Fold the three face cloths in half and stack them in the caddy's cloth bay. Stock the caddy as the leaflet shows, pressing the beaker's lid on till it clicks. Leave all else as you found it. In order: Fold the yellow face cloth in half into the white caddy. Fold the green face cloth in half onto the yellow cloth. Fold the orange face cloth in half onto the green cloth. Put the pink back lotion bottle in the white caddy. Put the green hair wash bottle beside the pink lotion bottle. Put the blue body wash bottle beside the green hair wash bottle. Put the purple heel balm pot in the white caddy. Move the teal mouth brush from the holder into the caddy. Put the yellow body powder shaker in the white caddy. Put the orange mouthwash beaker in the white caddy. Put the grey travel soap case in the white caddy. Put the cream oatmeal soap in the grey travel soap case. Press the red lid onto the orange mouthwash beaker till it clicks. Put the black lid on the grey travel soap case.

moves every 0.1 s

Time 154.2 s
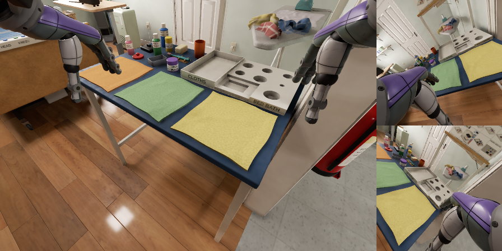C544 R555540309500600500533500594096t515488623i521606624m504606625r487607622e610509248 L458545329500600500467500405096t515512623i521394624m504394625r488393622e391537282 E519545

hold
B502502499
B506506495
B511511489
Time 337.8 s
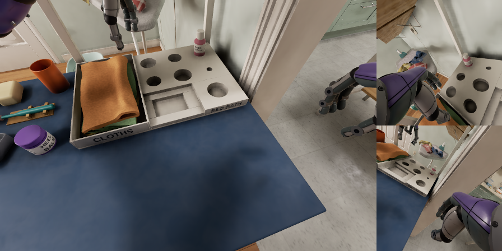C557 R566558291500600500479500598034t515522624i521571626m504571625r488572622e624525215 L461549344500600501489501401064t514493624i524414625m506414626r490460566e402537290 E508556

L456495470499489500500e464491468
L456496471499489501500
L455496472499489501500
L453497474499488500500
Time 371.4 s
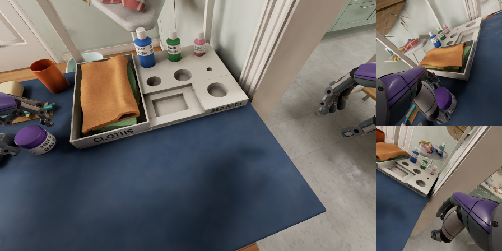C557 R566559291500600500479500598034t515522624i521571626m504571625r488572622e624525216 L413577295500600500462500407062t515492624i524415625m506415626r490460566e379502209 E508556

Li500505500m500505500
Lt500496500i500505500m500505500
Lt500496500i500505500m500505500
Lt500496500i500505500m500505500
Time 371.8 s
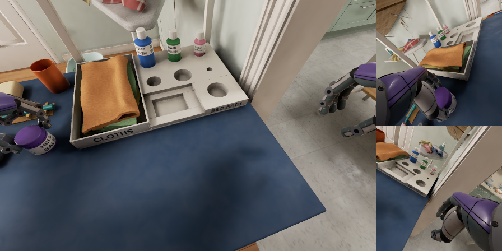C557 R566559291500600500479500598034t515522624i521571626m504571625r488572622e624525216 L413577295500600500462500407051t515487624i524422625m506422626r490460566e379502209 E508556

Lt500501500i500505500m500505500
Li500501500m500506500
Lm500506500
Lt500495500i500502500m500501499
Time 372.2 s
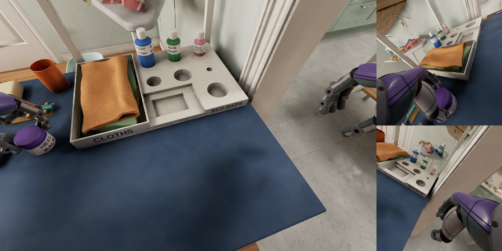C557 R566559291500600500479500598034t515522624i521571626m504571625r488572622e624525216 L413577295500600500462500407049t515489624i524424625m506427626r490460566e379502209 E508556

Lt501485498i499506499m500503498r500500498
Lt501477496i499510498m500507497r500500497
Lt501477496i499510498m500510497
Lt501478496i499513498m500512497r500500497
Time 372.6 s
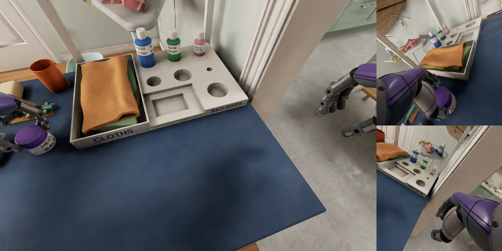C557 R566559291500600500479500598034t515522624i521571626m504571625r488572622e624525216 L413577295500600500462500407045t515485624i524425625m506426625r490460563e379502209 E508556

Lr500500497
hold
Lr500500497
L500495500
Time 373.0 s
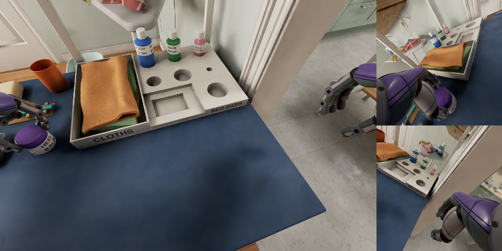C557 R566559291500600500479500598034t515522624i521571626m504571625r488572622e624525216 L413577295500600500462500407044t515485624i524425625m506426625r490459559e379502209 E508556

L500486500
L500478500r500499498
L502475501
L504475504
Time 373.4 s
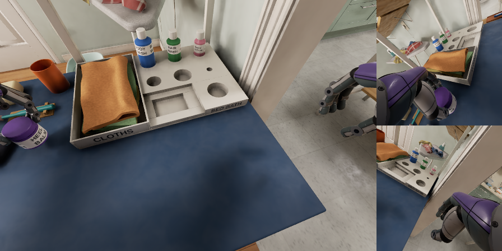C557 R566559291500600500479500598034t515522624i521571626m504571625r488572622e624525216 L414569295500600500462500407044t515485624i524426625m506426625r490459557e380501206 E508556

L506474507500501500500r500499499
L510476510500502500500
L516478513500503500500
L523483517500503499500
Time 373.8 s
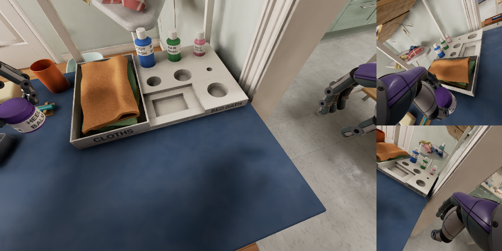C557 R566559291500600500479500598034t515522624i521571626m504571625r488572622e624525216 L419559300500600500460500409044t515485624i524426625m506426625r490458556e379501210 E508556

L529489520500503499500e489512536
L535494524500504500500e487519547
L540497526500504500500e488529558
L542499527500504500500e492542566
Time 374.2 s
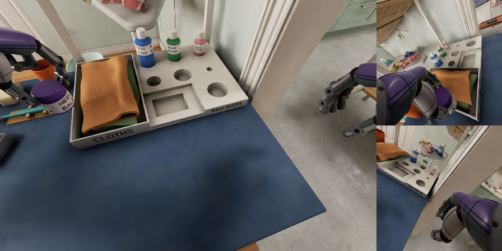C557 R566558291500600500479500598034t515522624i521571626m504571625r488572622e624525216 L434556309500600499455499411044t515485624i524426625m506426625r490458556e374508228 E508556

L543500528501504500500
L542500527501504500500e512566575
L542500527500504499500e525561573
L544499528500504500500
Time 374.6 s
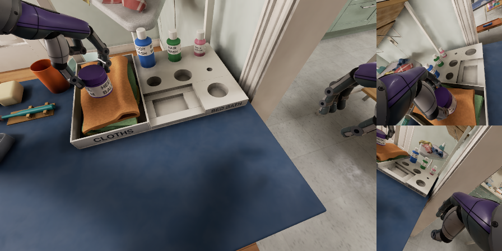C557 R566559291500600500479500598034t515522624i521571626m504571625r488572622e624525216 L452557321501600499450500413044t515485624i524426625m506426625r490458556e379534259 E508556

L544500527500504500500
L543500526501504500500
L542502526501505500500
L541503526501504500500
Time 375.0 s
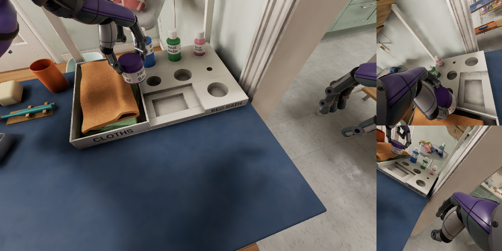C556 R567559292500600500478500598034t515522624i521571626m504571625r488572622e626525216 L471557332500600499445500416044t515485624i524426625m506426625r490458556e396545281 E508556

L539505525501503500500
L537507524501503500500
L534508523501503500500
L533509522501503499500
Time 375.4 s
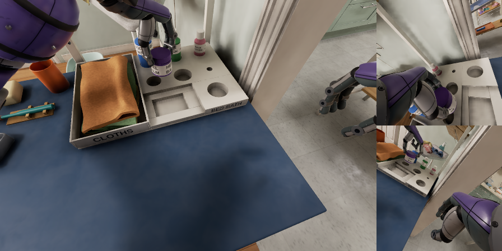C556 R567559292500600500478500598034t515522624i521571626m504571625r488572622e626525216 L486560342500600499442499419044t515485624i524426625m506426625r490458556e411548292 E508556

L530509520t503478496r500499499
L524510516501502499500
L517510512
L510510507
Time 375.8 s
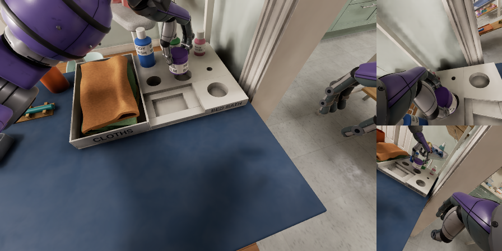C556 R567559292500600500478500598034t515522624i521571626m504571625r488572622e626525216 L495564348501600500440500420044t516485624i524426625m506427625r490457555e420549297 E508556

L506510504
L504510503
L503510502t500477496m499510497
L502507502
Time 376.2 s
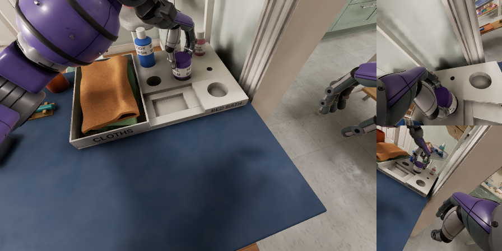C556 R567559292500600500478500598034t515522624i521571626m504571625r488572622e626525216 L496568349501600500440501420044t516485624i524426625m506427625r490457555e422552297 E508556

L501504501
hold
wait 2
L501500500
L502502501
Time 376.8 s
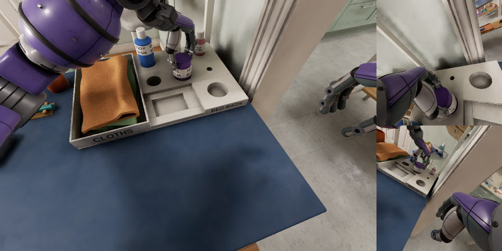C556 R567559292500600500478500598034t515522624i521571626m504571625r488572622e626525216 L497569350501600501440501420044t515485624i524426625m506427625r490457555e422552297 E508556

L502503501
L501505501
L500506501
L500506500
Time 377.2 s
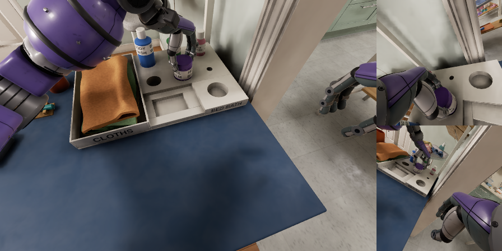C556 R567559292500600500478500598034t515522624i521571626m504571625r488572622e626525216 L497571350501600500440501420044t515485624i524426625m506427625r490457555e422553297 E508556

L500505500
L500505500
L500506500
L500506500
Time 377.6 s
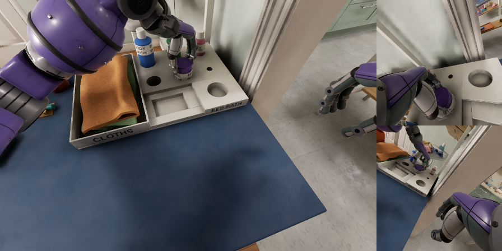C556 R567559292500600500478500598034t515522624i521571626m504571625r488572622e626525216 L497573350501600501440501420044t515485624i524426625m506427625r490457555e422554296 E508556

L500506500
L500506500
L500506500e498499499
L500506500
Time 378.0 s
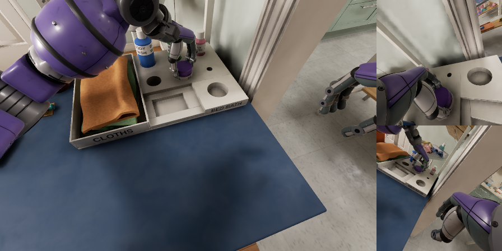C556 R567559292500600500478500598034t515522624i521571626m504571625r488572622e626525216 L497576350501600500440501420044t515485624i524426625m506427625r490457555e422555295 E508556

L499505500
L500500500
hold
L500500500
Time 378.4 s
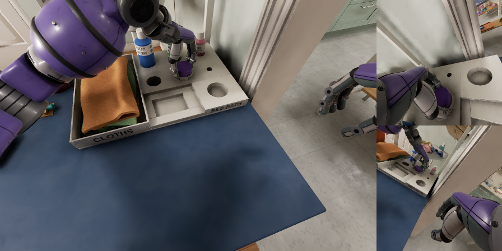C557 R566559291500600500479500598034t515522624i521571626m504571625r488572622e624525216 L496576350501600501440501420044t515485624i524426625m506427625r490457555e420554296 E508556

hold
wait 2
Lt500481497i499510498m501508498
Lt500492499i499504499m500504499
Lt500501500i500499500m499500500
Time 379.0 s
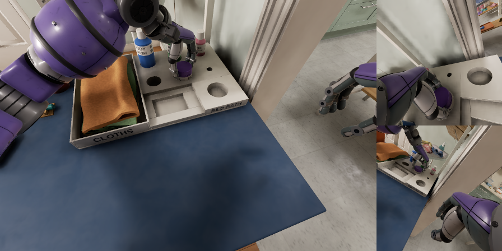C557 R566558291500600500479500598034t515522624i521571626m504571625r488572622e624525216 L496576350501600501440501420046t515487624i524425625m506426625r490457555e420554295 E508556

Li500499500m499499500
Lt500501500i500498500m500498500
Lt500501500i500498500m500498500
Lt500504500i500495500m500495500r500500501
Lt500507500i500491500m500490500r500502505
Lt500505500m501492500r500501505
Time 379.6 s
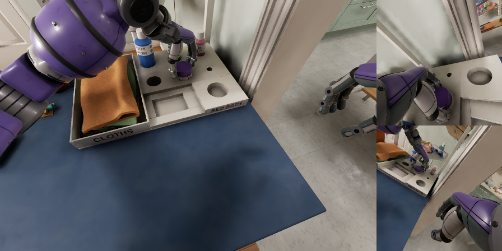C557 R566558291500600500479500598034t515522624i521571626m504571625r488572622e624525216 L496576350501600500440501420061t515493624i524417625m505417626r490458558e420554295 E508556

Lt500501500r500501505
Lr500501505
L500494500m500499500r500501505
L500487500r500501504
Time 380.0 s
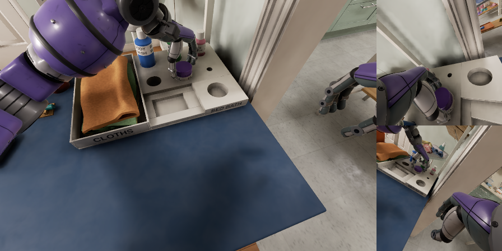C557 R566558291500600500479500598034t515522624i521571626m504571625r488572622e624525216 L496574350501600501440501420063t515492624i524414625m506415625r490459565e420554296 E508556

L499482499
L499481498
L497480495500498501500
L496480493499497501500
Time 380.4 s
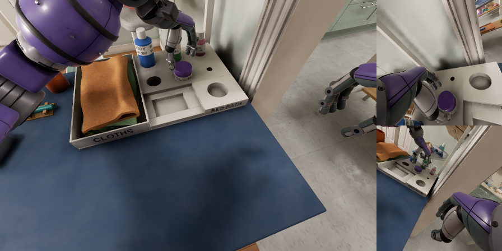C556 R567553290500600500478500598034t515522624i521571626m504571625r488572622e626519215 L496561347500600501442501419063t515492624i524414625m506414625r490460566e422545295 E508556

L494479491499497501500
L493479490499497501500
L494486492500497500500
hold
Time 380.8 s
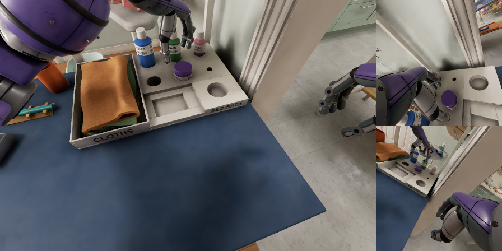C557 R566558291500600500479500598034t515522624i521571626m504571625r488572622e624525216 L493559345500600500445500417063t515492624i524414625m506414625r490460566e419547298 E508556

L499500500
hold
L499499500t500498500i500502500m500502500
L486498493500497501500t500492500i500507500m500507500
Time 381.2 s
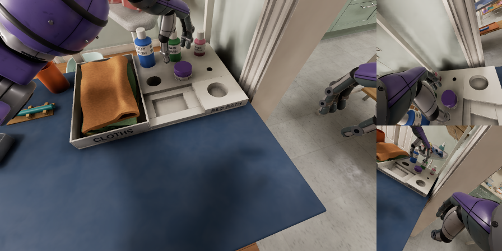C557 R566558291500600500479500598034t515522624i521571626m504571625r488572622e624525216 L492559345500600500445500417061t515491624i524415625m506415626r490460566e419547298 E508556

L468496485500493501500t500488500i500512500m500512500
L457495480500491500500t500488500i500512500m500512500
L454494480500490500500t500490500i500511500m500511500
L456495480499490500500t500496500i500505500m500506500e463492475
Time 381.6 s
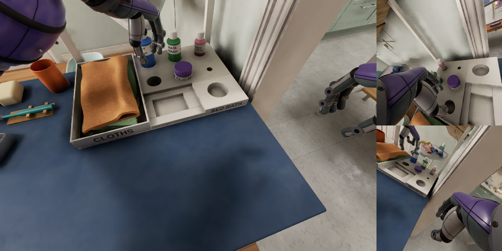C557 R566558291500600500479500598034t515522624i521571626m504571625r488572622e624525216 L475557337500600500456500410033t515478624i524430625m506430626r490460566e406547291 E508556

L455495480499490500500t500498500i500504500m500504500
L455496480499490500500i500501500m500501500
L454496481499490500500t500496499i499503499m500503499r500500499
L454498484499489499500t500499500i500501500m500500499r500501500
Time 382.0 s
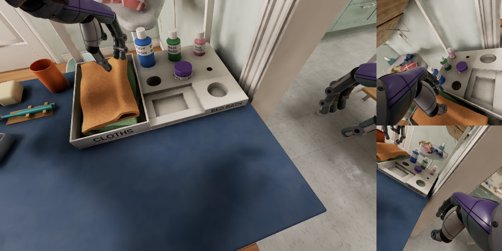C556 R567559292500600500478500598034t515522624i521571626m504571625r488572622e626525216 L458555329500600500470500405027t515475624i524433625m506433625r490460566e392543277 E508556

L454501487500488498500t500498500i500501500m500501500r500501500
L454503488500488497500t500494499i500503500m500502499r500500499
L455504489500488497500t500499500i500499500m500499500r500499500
L454505490500488497500
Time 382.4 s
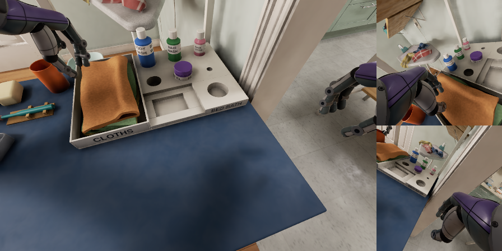C556 R567559292500600500478500598034t515522624i521571626m504571625r488572622e626525216 L439557324505600501487501401024t515472624i524433625m506433625r490460565e379533256 E508556

L454505490500488496500i500498500m500498501r500500501
L454505490500488496500e495442444
L454504490500488496500
L453505491500488496500
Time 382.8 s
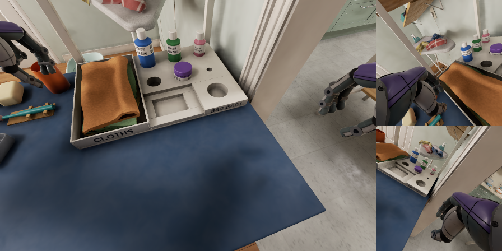C557 R566559291500600500479500598034t515522624i521571626m504571625r488572622e624525216 L418559321510599502504501400027t515474624i524432625m506432625r490460566e374510233 E508556

L454505490500488497500
L456506490500488497500
L457507491500488497500
L461511493500490497500
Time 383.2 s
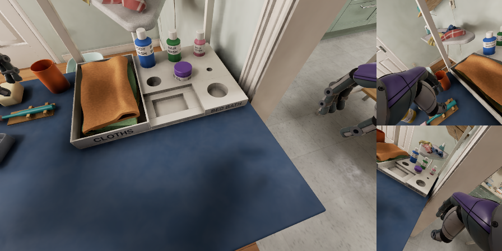C557 R566559291500600500479500598034t515522624i521571626m504571625r488572622e624525216 L400562317515599504521501402027t515474624i524432625m506432625r490460566e377501221 E508556

L467514494500494497500
L470516495500496497500
L472518496500496497500
L475519497500496498500
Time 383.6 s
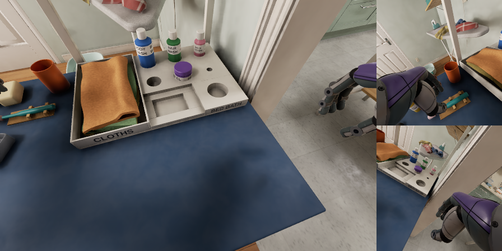C557 R566559291500600500479500598034t515522624i521571626m504571625r488572622e624525216 L388569315519598505527500404027t515474624i524432625m506432625r490460566e377500217 E508556

L479519497500496498500e498507499
L485517498
L491517499
L496516500500500500500
